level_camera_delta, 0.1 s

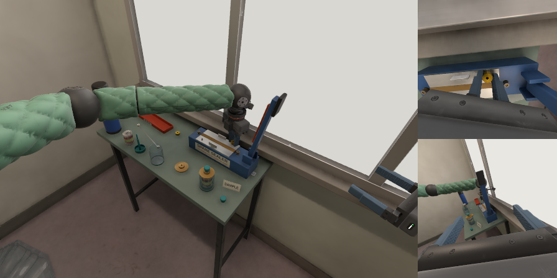R 383 417 342, -54 7 84, 84 5 54, 110. L 110 611 702, 0 100 0, 54 -1 -84, 21. Camera 1408, 1 65 76, 100 -1 0

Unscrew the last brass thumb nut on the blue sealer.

R500500500500500500500 L500500499500448500479
